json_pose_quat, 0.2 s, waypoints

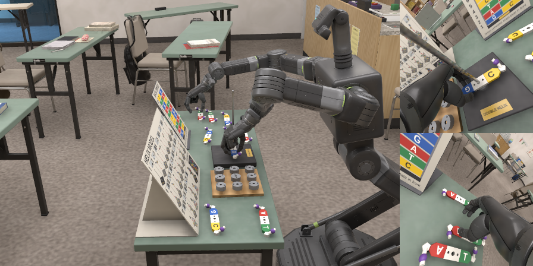R 620 -459 53, 0 0 -100, 100 -5 0, 37, tips 15 21 124, 24 73 125, 6 73 125, -10 40 66, -21 39 60. L 460 5 54, 0 -3 -100, -100 -6 0, 23, tips 15 -26 124, 24 -64 125, 6 -64 125, -10 -43 56, -22 -42 51. Base. Camera 553 1537 821, 2 -91 -41, -100 -1 -3
{"right": {"position": [0.620, -0.459, 0.053], "rotation": [0.002, -0.723, -0.691, -0.001], "gripper": 0.037, "thumb": [0.015, 0.021, 0.124], "index": [0.024, 0.073, 0.125], "middle": [0.006, 0.073, 0.125], "ring": [-0.010, 0.040, 0.066], "little": [-0.021, 0.039, 0.060]}, "left": {"position": [0.460, 0.005, 0.054], "rotation": [0.012, 0.727, -0.687, 0.011], "gripper": 0.023, "thumb": [0.015, -0.026, 0.124], "index": [0.024, -0.064, 0.125], "middle": [0.006, -0.064, 0.125], "ring": [-0.010, -0.043, 0.056], "little": [-0.022, -0.042, 0.051]}, "base": [0.000, 0.000, 0.000]}

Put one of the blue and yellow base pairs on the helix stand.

{"right": {"position": [0.620, -0.460, 0.053], "gripper": 0.038, "ring": [-0.010, 0.040, 0.067]}, "left": {"gripper": 0.025, "thumb": [0.015, -0.025, 0.124], "index": [0.024, -0.065, 0.125], "middle": [0.006, -0.067, 0.125], "ring": [-0.010, -0.044, 0.056]}}
